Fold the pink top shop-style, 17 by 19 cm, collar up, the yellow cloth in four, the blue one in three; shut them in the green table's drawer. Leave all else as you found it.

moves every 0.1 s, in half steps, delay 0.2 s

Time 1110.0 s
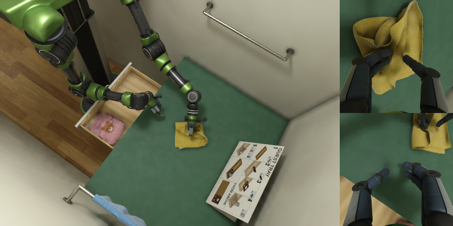C570 R510825370558580488513476404030t500476646i512522647m488523647e400794387 L557835337510591461483463409026t500522645i512479646m488479647e498776439

R494500502500500496500 L487498484
L491498489
R497500503 L493498494
L495498498
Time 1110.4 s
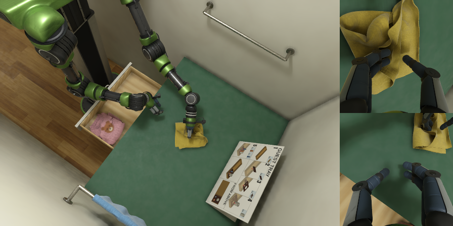C570 R509825370560579489513477404030t500476646i512522647m488523647e398794388 L555835334510591461483463409026t500522645i512479646m488479647e497775437

hold
hold
hold
R498498501 L498498501
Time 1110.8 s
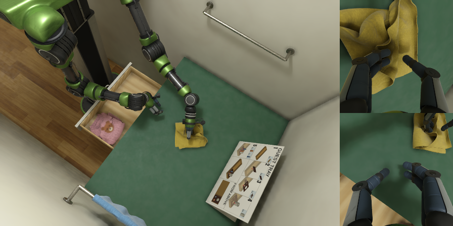C570 R509825371561579489513477404030t500476646i512522647m488523647e397794388 L554835333510591461483462409026t500522645i512479646m488479647e497775437

R496498500 L497498499
R494500500 L494498496
R492500501 L493498492
R491502499 L489500489
R489502500 L488500487
R489502500 L486500482
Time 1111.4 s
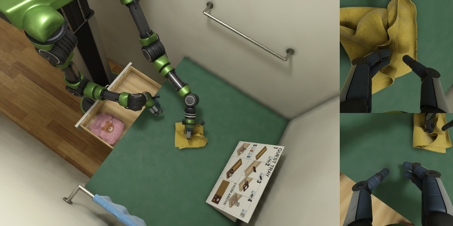C570 R508825371561579489513477404030t500476646i512522647m488523647e397794389 L554835332510591461483462409026t500522645i512479646m488479647e497774436

R487502501 L485498480499498498500
R487502501 L482498477
R487502501 L479498476
R487502501 L481498473
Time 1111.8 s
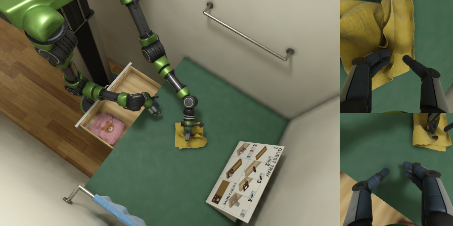C570 R507826370561579489513477404030t500476646i512522647m488523647e395794389 L552835329510591461483462409026t500522645i512479646m488479647e497773434

R487502499 L481498473497498499500
R488502498 L481498473
R488502498 L478498472
R489500500 L480498472499498498500
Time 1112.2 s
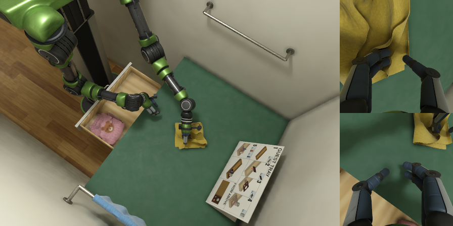C570 R505826370561579489513477404030t500476646i512522647m488523647e394794390 L549835325511591460484462409026t500522645i512479646m488479647e496772431

R487502501 L481498473
R487502501 L478498472499498498500
R489502500 L479498474499496498500
R492500501 L480496472
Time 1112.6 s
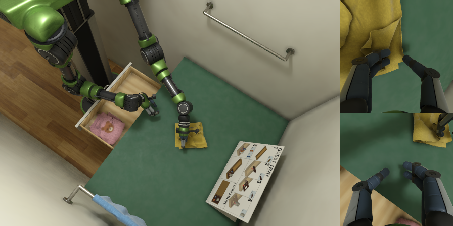C570 R503827370561579489513477404030t500476646i512522647m488523647e392794391 L546835320512591460484462409026t500522645i512479646m488479647e495770428

L480498472500496500500
L480498472500496500500
L479498474500496500500
L481496475499496498500
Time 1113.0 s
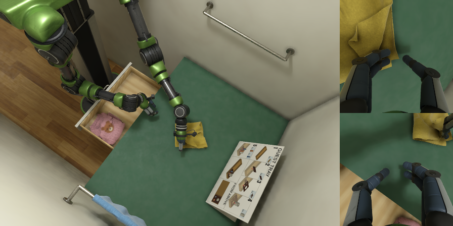C570 R501827369561579489513477404030t500476646i512522647m488523647e391794391 L542835315513591460486462409026t500522645i512479646m488479647e494768425

L482496477499496498500
L482490477500496500500
L481486475501496502500
L483480479503496503500
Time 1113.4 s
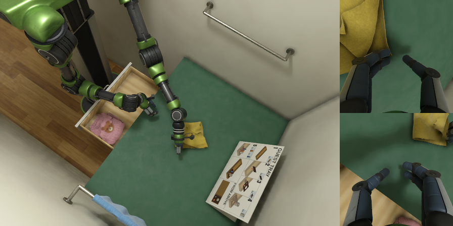C570 R501827369561579489513477404030t500476646i512522647m488523647e391794391 L540835310515591460488462408026t500522645i512479646m488479647e494765421

L488474481
L491470489503498503500
L494470496503498503500
L498468501506498504500
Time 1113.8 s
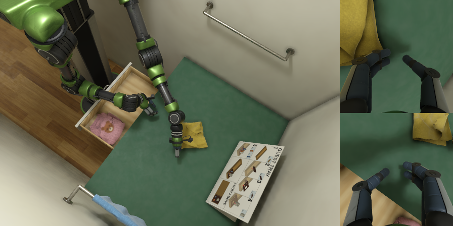C570 R501827369561579489513477404030t500476646i512522647m488523647e391794391 L537833307514591462490463408026t500522645i512479646m488479647e493761417

L502468506506498504500
L505468507506498504500
L506470510
L507472512503498503500
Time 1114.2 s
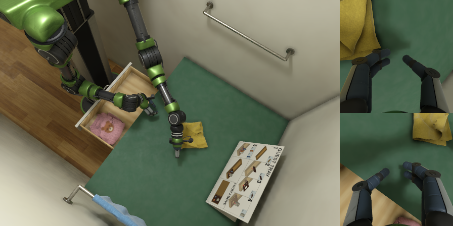C570 R501827369561579489513477404030t500476646i512522647m488523647e391794391 L536828305513593465492465407026t500522645i512479646m488479647e493761416

L508476514503498503500
L506478515503498503500
L506482515
L505486513
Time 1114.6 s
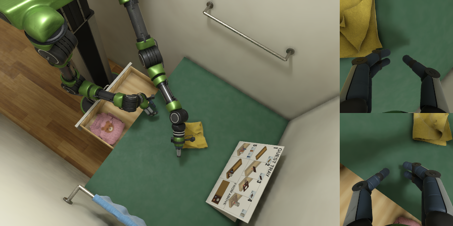C570 R501827369561579489513477404030t500476646i512522647m488523647e391794391 L538824306512594467493467406026t500522645i512479646m488479647e493762418

hold
L502494506
hold
hold
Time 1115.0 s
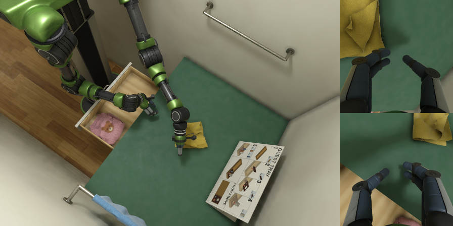C570 R501827369561579489513477404030t500476646i512522647m488523647e391794391 L539822308511594468494468405026t500522645i512479646m488479647e493763419

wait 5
L500496504503500501500t500501500i500499501m500499500
L502496506i500498501m500498500
L508494510503498501500i500498500
L512492514503498501500t500502500i500498500m500498500
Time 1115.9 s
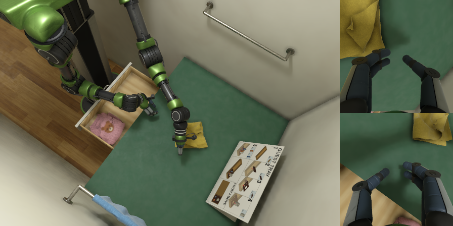C570 R501827369561579489513477404030t500476646i512522647m488523647e391794391 L539821309511594468495469405026t500523645i512479646m488479647e493763419

L519488520504496500500
R500498504 L523488525505496502500t500502500i500498500m500498500
L527486530508494503500
Rt500499500i500501500 L531486535508494503500t500502500i500498500m500498500
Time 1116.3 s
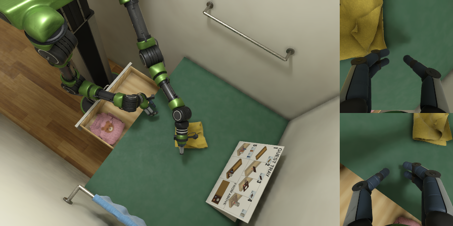C570 R501827369561579489513477404030t500476646i512522647m488523647e391794391 L541821310511595470496470405030t500524646i512477647m488477647e494763419

R503498501 L534486536510494503500
R506498500499500503500t500498500i500502500m500501500 L535488538510494503500t500502500i500498500m500498500
R514496497500500504500 L535488538510494503500
R521492494500500506500i500502499m500502499 L536490540510494503500m500498500
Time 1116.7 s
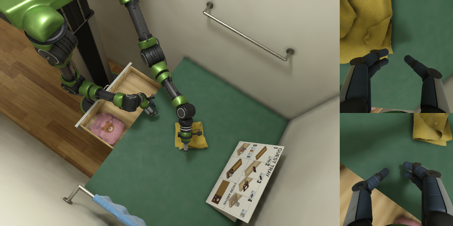C570 R502827370561579489513477404031t500476646i512523647m488523647e391794391 L546819315510596475499475403034t500526646i512475647m488475647e496763421

R529490491499502509500 L534492540510494504500t500501500i500499500
R536488488500502511500t500499500i500502500m500502500 L532494541510494504500
R542490485499504513500 L532494541510494503500
R543492484500504515500t500498499i500502500m500502500 L530496542510494503500
